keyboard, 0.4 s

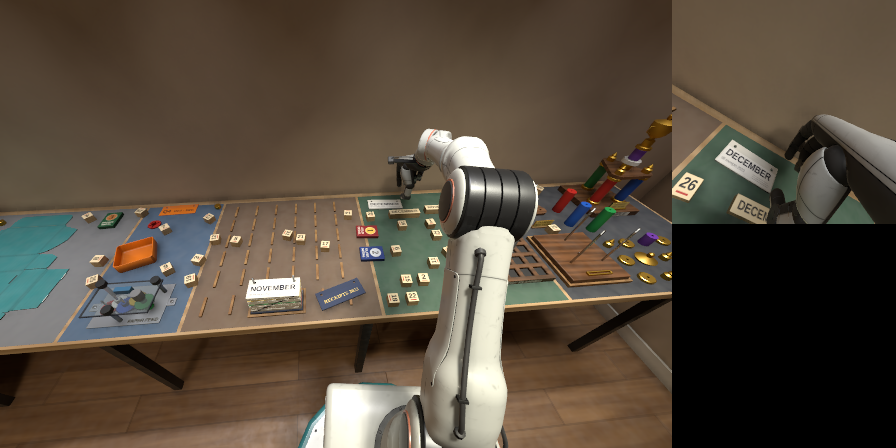R 255 588 793, -1 100 0, 0 0 100, 35, tips 22 27 162, 22 105 164, 8 62 105, -14 57 94, -30 55 85. Base. Camera 1433, 0 69 72, 100 0 0

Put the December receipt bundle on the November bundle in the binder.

> a45 f20 w9 k3 z9 thumb 1 -4 10 index 0 5 9
